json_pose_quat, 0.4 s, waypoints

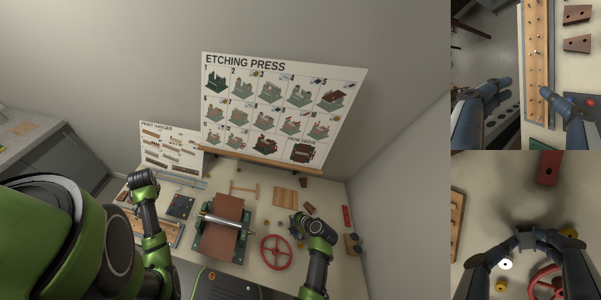R 416 -253 882, 0 0 -100, -87 -48 0, 23, tips 0 -19 144, 12 20 146, -12 21 146. L 279 448 1017, -47 28 -84, 85 -11 -51, 43, tips 0 31 145, 12 -30 146, -12 -30 146. Base. Camera 106 20 1776, 62 17 -77, 26 -97 0
{"right": {"position": [0.416, -0.253, 0.882], "rotation": [0.000, 0.861, -0.508, 0.000], "gripper": 0.023, "thumb": [0.000, -0.019, 0.144], "index": [0.012, 0.020, 0.146], "middle": [-0.012, 0.021, 0.146]}, "left": {"position": [0.279, 0.448, 1.017], "rotation": [0.266, -0.740, -0.610, 0.096], "gripper": 0.043, "thumb": [0.000, 0.031, 0.145], "index": [0.012, -0.030, 0.146], "middle": [-0.012, -0.030, 0.146]}, "base": [0.000, 0.000, 0.000]}

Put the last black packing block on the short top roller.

{"right": {"position": [0.418, -0.239, 0.909], "rotation": [0.000, 0.861, -0.508, 0.001], "gripper": 0.008, "thumb": [0.000, 0.010, 0.128], "index": [0.012, -0.007, 0.135], "middle": [-0.012, -0.006, 0.135]}, "left": {"position": [0.278, 0.448, 1.017], "rotation": [0.263, -0.744, -0.607, 0.094], "thumb": [0.000, 0.030, 0.145]}}
